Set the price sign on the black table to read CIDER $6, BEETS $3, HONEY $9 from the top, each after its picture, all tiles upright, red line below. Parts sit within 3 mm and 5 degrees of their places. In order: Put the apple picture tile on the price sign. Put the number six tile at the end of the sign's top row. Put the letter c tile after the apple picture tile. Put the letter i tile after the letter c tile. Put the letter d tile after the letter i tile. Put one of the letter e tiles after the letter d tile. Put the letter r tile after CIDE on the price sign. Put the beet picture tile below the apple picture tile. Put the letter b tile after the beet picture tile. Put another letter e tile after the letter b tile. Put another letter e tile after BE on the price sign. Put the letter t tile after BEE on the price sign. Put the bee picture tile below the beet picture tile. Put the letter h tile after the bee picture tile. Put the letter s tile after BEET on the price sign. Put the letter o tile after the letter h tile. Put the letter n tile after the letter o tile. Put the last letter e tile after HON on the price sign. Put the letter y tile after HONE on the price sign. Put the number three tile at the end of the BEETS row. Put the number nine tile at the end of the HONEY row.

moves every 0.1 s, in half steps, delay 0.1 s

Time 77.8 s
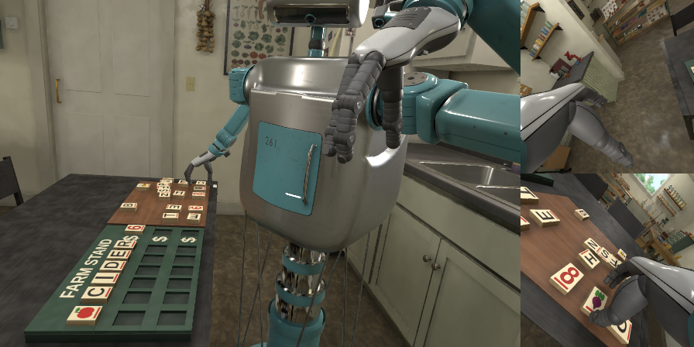C515 R445609580500600500401500484060t515509625i521584625m504584625e503502567 L530514331500600500573500569096t515512623i521394624m504394625e603511336

hold
R500500500
R500504500
R500514500500498500500
R500520500
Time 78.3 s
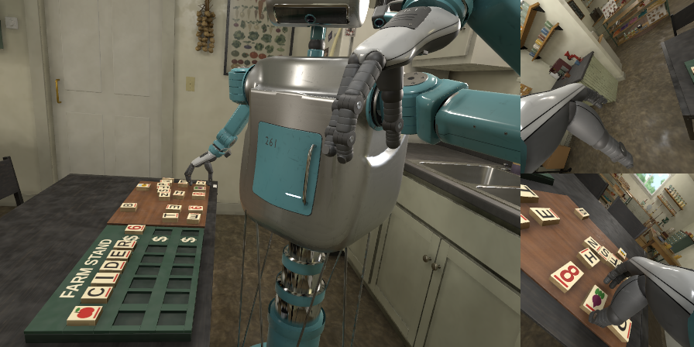C515 R445610580500600500401500484060t515509625i521584625m504584625e503504567 L530514331500600500573500569096t515512623i521394624m504394625e603511336

R499522502
R500518500t500506500i500495500m500495500
R500514500
R500508500i500495500m500495500
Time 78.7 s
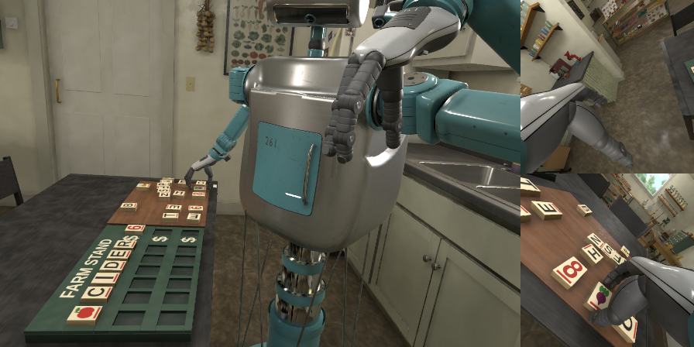C515 R446614580500600500401500483054t515512625i521581625m504582625e502507567 L530514331500600500573500569096t515512623i521394624m504394625e603511336

Rt500504500i500496500m500495500
R500494500m500499500
R500480500t501515498i500491499m500496499
R496468491t502525494i499485497m500493498
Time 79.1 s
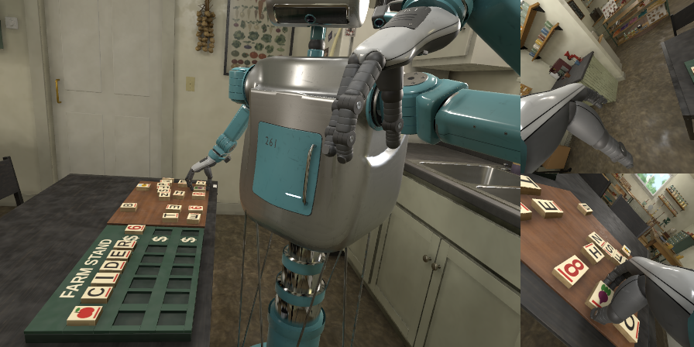C515 R445614580500600500401500483048t515515625i521577625m504578625e503506567 L530514331500600500573500569096t515512623i521394624m504394625e603511336

R490460476t502524494i499485497m500492498
R478458452t501521495m500491498
R466462422500502500500t501516497i500487498m501492499
R464472413t501513498i500489499m501494499e494474498
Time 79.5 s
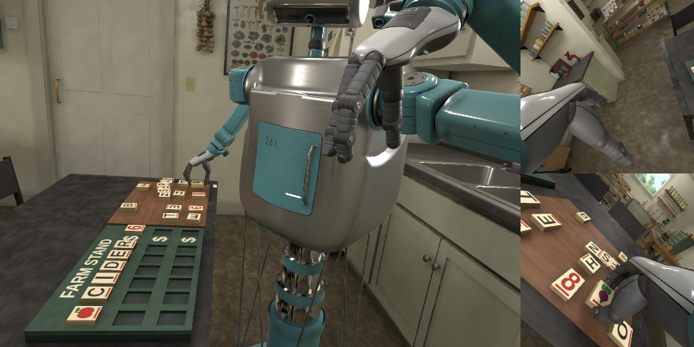C515 R442605573500600500401500483045t515518624i521577625m504577625e503498567 L530514331500600500573500569096t515512623i521394624m504394625e603511336

R471482425t500511498i500491499m500495499e494490500
R479492448t500510499i500493499m500496499
R489498474t500508499i500494499m500497499
R496500491t500508499i500495499
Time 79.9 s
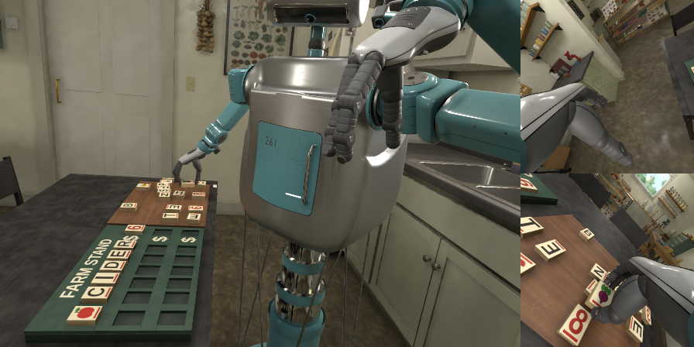C515 R436602559500600500401500484046t515516624i521576625m504577625e502497567 L530514331500600500573500569096t515512623i521394624m504394625e603510336

Rt501508499
hold
Rt501510499i499494499
Rt500511499m500496500
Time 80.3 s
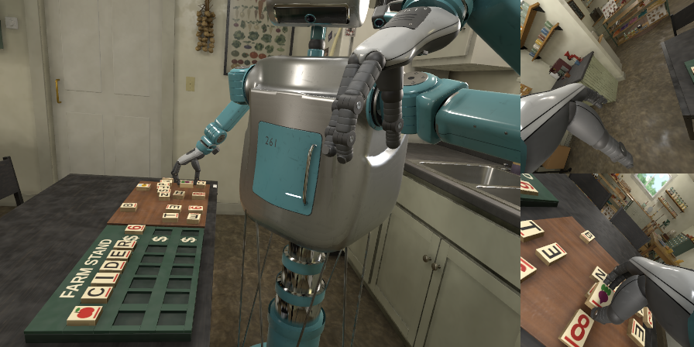C515 R436602558500600500401500484046t515516624i521577625m504577625e503497567 L530514331500600500573500569096t515512623i521394624m504394625e604510336

R499500498i500493499
R491498487m500496499
R478498469
R461498441
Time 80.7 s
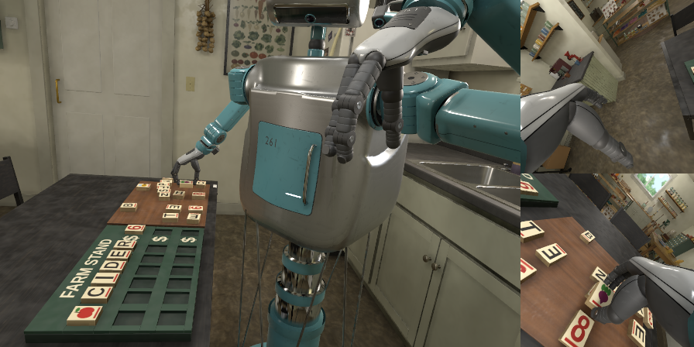C515 R435602556500600500401500484046t515516624i521576625m504577625e502498567 L530514331500600500573500569096t515512623i521394624m504394625e604510336

R449498417t501510499i499494500
R441496400e465550505
R438496389m500497500e441548504
R440498383t501509499i500494499e419546500
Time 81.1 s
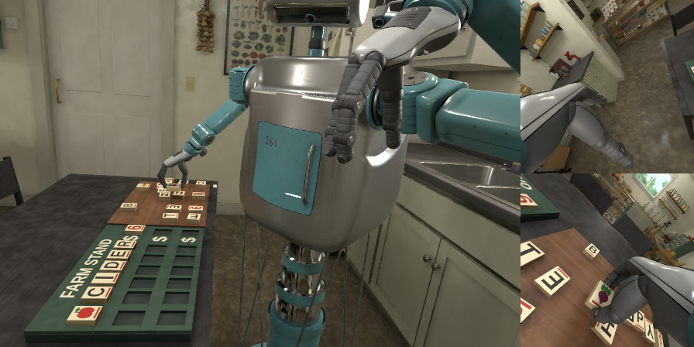C515 R423601538500600500401500484046t515516624i521577626m504577625e494508568 L530513331500600500573500569096t515512623i521394624m504394625e604510336

R445500380500502500500t500508499i500495499
R449498378
R457498382t500507499m500497499
R466498399i500496499
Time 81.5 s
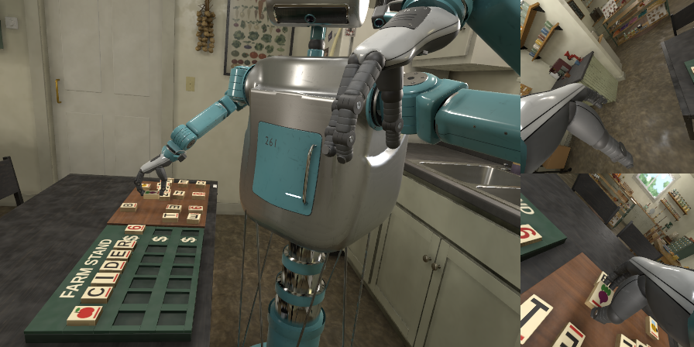C515 R412601512500600500401500485046t515516624i521577626m504577626e474520565 L530514331500600500573500569096t515512623i521394624m504394625e603511336

R476498416500502500500e385486465
R481500422t501510499i500494499e360448450
R483502406500500500500t501512498i500493499m500496499e344440420
R482500389e345450387
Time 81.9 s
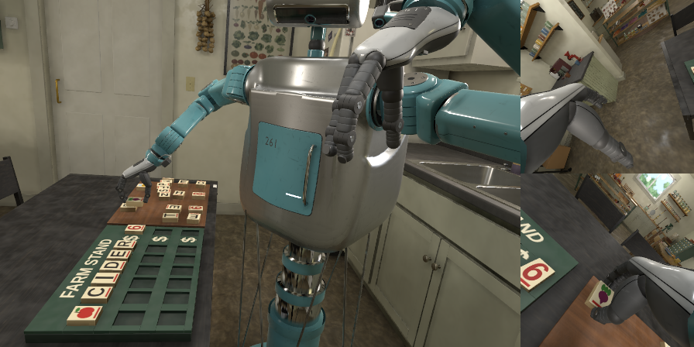C515 R406601494500600500401500486046t515516624i521576625m504577625e446513554 L530513331500600500573500569096t515512623i521394624m504394625e603511336

R488500374e367470369
R496500368500502500500t500511499e396500367
R510502363e425526375
R515500365
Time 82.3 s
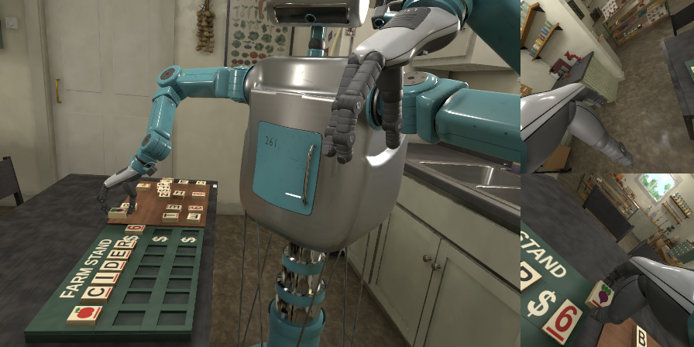C515 R404601467500600501401500487046t515516624i521576625m504577625e423512526 L530514331500600500573500569096t515512623i521394624m504394625e603511336

R523500369498500499500
R528498371
R538498374t500510499i500494499m500497499e483522368
R546498376500502500500e494518365
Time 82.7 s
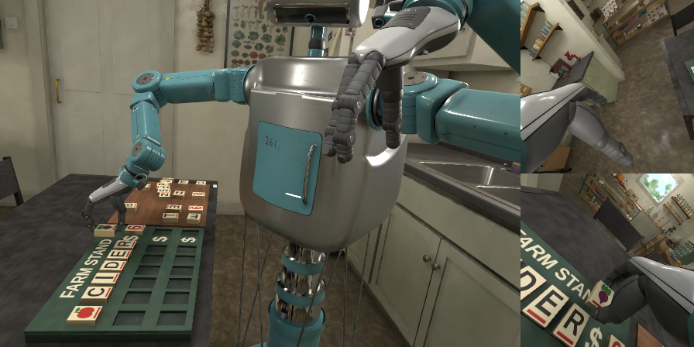C515 R409601439500600500401500487046t515516624i521576625m504577625e415517499 L530514331500600500573500569096t515512623i521394624m504394625e603510336

R553500378e506520369
R560500382e519522374
R566498386e529522382
R571498389e541522385
